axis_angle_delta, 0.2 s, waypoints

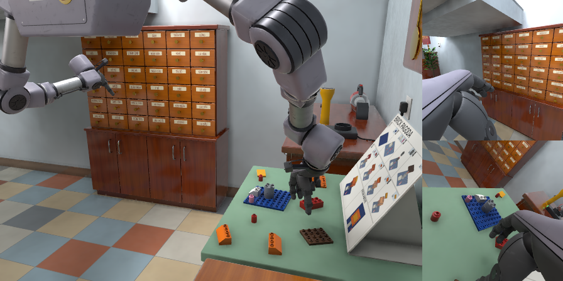R 238 -492 69, 5 -7 -100, 84 55 0, 71, tips 15 4 125, 24 90 125, 5 90 126, -11 40 66, -27 37 60. L 511 436 294, 66 -10 -75, -47 -83 -30, 96, tips 15 12 123, 26 -105 124, 5 -106 125, -16 -106 122, -40 -102 103. Base. Camera -622 -661 496, 85 44 -29, 46 -89 -1

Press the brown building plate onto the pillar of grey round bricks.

right position: -2.4 -2.7 -0.5; rotation: -0.51 -0.31 -0.80 1.7; gripper: 7.4; thumb: 0.0 -0.1 0.0; index: 0.0 0.1 0.0; middle: 0.0 0.1 0.0; ring: 0.0 0.0 0.0; little: 0.0 0.0 0.0
left position: 0.0 0.0 0.0; rotation: 0.63 -0.22 0.75 0.1
base: 0.0 0.0 0.0
